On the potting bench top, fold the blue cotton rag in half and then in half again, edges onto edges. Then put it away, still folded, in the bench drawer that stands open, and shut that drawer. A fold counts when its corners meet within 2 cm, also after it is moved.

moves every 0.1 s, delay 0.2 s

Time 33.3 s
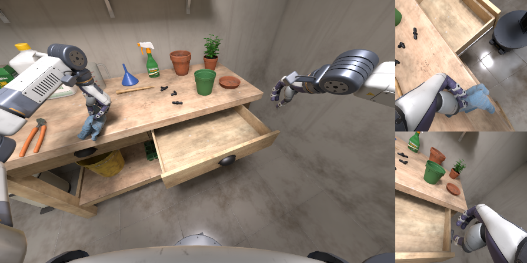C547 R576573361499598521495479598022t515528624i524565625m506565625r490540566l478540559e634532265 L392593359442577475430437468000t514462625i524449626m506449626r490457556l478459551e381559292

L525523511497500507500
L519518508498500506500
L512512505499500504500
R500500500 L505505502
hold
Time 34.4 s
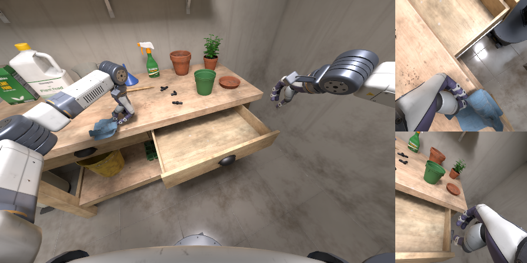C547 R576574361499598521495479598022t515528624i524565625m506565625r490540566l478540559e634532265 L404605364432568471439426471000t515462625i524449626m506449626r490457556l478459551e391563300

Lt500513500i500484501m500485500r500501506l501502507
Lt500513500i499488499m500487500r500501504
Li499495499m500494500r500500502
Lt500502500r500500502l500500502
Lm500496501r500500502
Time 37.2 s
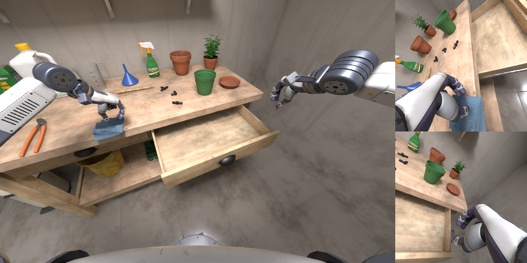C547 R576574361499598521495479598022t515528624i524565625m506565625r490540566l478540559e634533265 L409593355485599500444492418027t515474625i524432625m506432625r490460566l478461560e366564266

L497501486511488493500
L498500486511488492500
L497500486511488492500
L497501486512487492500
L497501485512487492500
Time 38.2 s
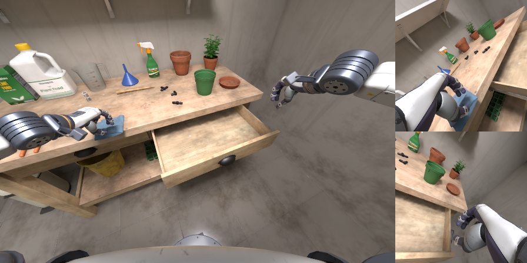C547 R576574361499598521495479598022t515528624i524565625m506565625r490540566l478540559e634533265 L407594342503593538487538408027t515474625i524432625m506432625r490460566l478461560e359547231

L500500498
hold
hold
hold
L496497503498502500500
L491493505496505501500
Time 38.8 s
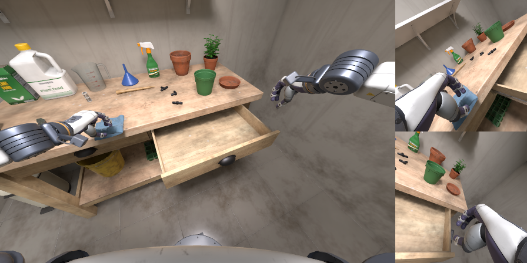C547 R576574361499598521495479598022t515528624i524565625m506565625r490540566l478540559e634532265 L407594341504591541492541409027t515474625i524432625m506432625r490460566l478461560e359546229

L486488509494508501500
L482485511492510502500
L479485514491512502500
L478487516491514502500
L479491517493515502500
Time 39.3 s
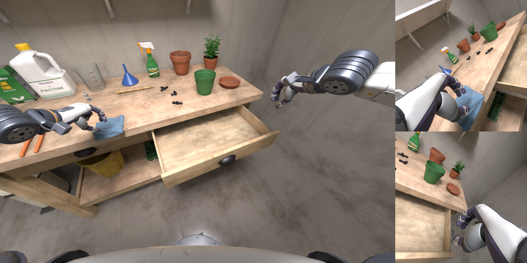C547 R576574361499598521495479598022t515528624i524565625m506565625r490540566l478540559e634532265 L399588345506595530478530407027t515474625i524432625m506432625r490460566l478461560e359547232

L481495516494516503500
L481498516495517504500
L481500516496517504500
L480502517496517504500
L480502518496517504500e509516539
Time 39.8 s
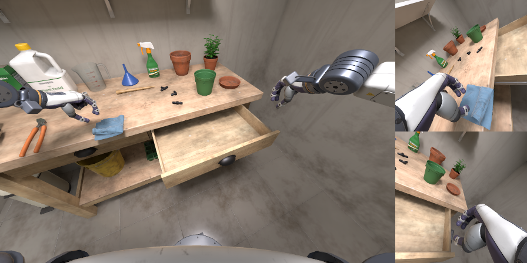C547 R576574361499598521495479598022t515528624i524565625m506565625r490540566l478540559e634532265 L389586353508598517451519415027t515474625i524432625m506432625r490460566l478461560e360557246

L480502518495516504500e512513541
L480502518495516504500
L480503518495516504500
L481502517496516504500
L484502514497513504500
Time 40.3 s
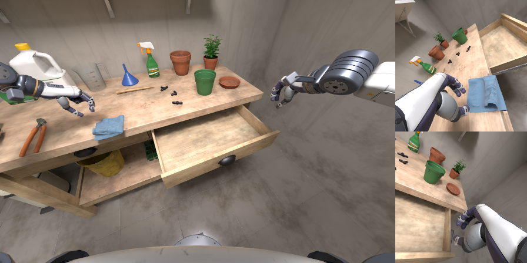C547 R576574361499598521495479598022t515528624i524565625m506565625r490540566l478540559e634532265 L378587362506600507427509432027t515474625i524432625m506432625r490460566l478461560e366564268

L489501510497509503500
L493500505498505502500
hold
hold
hold
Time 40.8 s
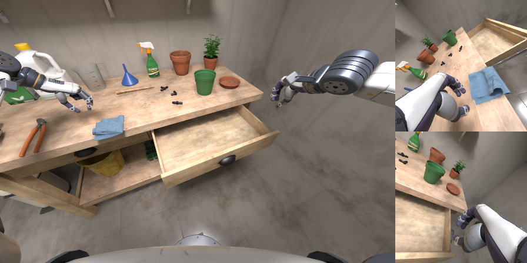C547 R576574361499598521495479598022t515528624i524565625m506565625r490540566l478540559e634532265 L373587366503600502418504443027t515474625i524432625m506432625r490460566l478461560e373562280

hold
L507505498500502500500
L514510495500504500500
L522515491500506501500
L528518489500507502500
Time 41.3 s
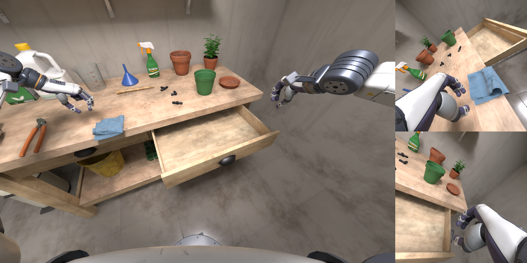C547 R576574361499598521495479598022t515528624i524565625m506565625r490540566l478540559e634532265 L376589365503600502416503446027t515474625i524432625m506432625r490460566l478461560e372564279

L531521487500508502500
L531521487500508501500
L524519487500506501500
L516517488
L509514488
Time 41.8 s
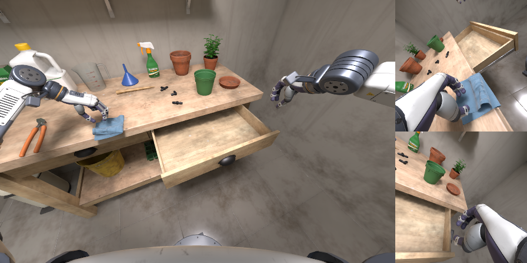C547 R576574361499598521495479598022t515528624i524565625m506565625r490540566l478540559e634532265 L390599359499600502410500457027t515474625i524432625m506432625r490460566l478461560e369569272

L504512489500499500500
L502509490500496500500
L500507491500493500500
L500506491500492499500
L500507492500492499500
